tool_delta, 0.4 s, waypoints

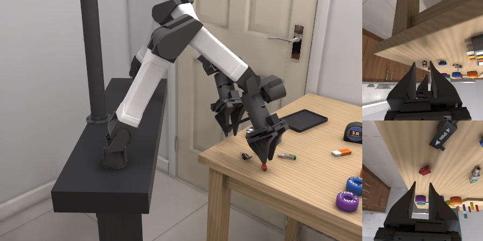R 250 606 1052, 41 81 -41, 72 -1 69, 27. L 165 609 1224, 20 72 -66, 93 7 36, 28. Camera 649, 0 42 91, 100 0 0

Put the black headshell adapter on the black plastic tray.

R496500500471496463500 L456512539500500501501
